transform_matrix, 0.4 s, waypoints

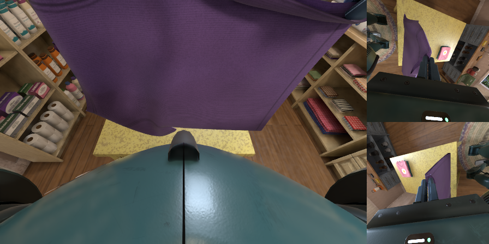R 294 -197 1232, 47 0 -88, -88 -1 -47, 5. L 298 120 1319, 47 1 -88, 88 -1 47, 4. Base. Head 0 56. Camera 102 0 1281, 56 0 -83, 0 -100 0
right matrix: 0.006 -0.881 0.473 0.294 -1.000 -0.009 -0.004 -0.197 0.008 -0.473 -0.881 1.232; gripper: 0.005
left matrix: 0.006 0.885 0.466 0.298 1.000 -0.010 0.005 0.120 0.009 0.466 -0.885 1.319; gripper: 0.004
base: 0.000 0.000 0.000
head: 0.002 0.979

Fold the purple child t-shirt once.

right matrix: 0.006 -0.897 0.442 0.263 -1.000 -0.009 -0.005 -0.196 0.008 -0.442 -0.897 1.204; gripper: 0.006
left matrix: 0.007 0.901 0.434 0.267 1.000 -0.010 0.005 0.122 0.009 0.434 -0.901 1.293; gripper: 0.006
